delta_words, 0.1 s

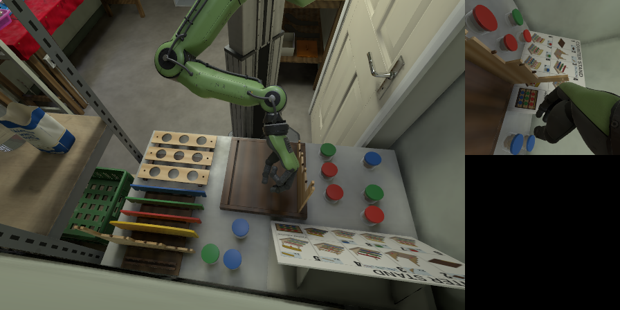R 72 575 254, -47 74 -48, 74 4 -67, 15, tips 15 32 124, 24 62 126, 6 62 125, -10 40 66. Base. Camera 741, -5 85 52, 100 6 0

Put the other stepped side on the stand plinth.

R left 50 down 2 near 20 cw 7 tipleft 4 close 1t499500500i500501500r500500500 B500500500
